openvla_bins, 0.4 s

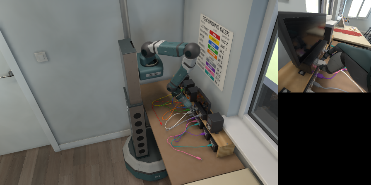R 408 124 1564, 63 53 57, 23 57 -79, 5, tips 13 34 124, 21 62 126, 7 45 63. Base. Camera 1219, -9 -79 -60

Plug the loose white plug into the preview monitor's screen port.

128 128 128 128 128 128 38 128 109 132 126 147 132 128 128 130 128 128 128
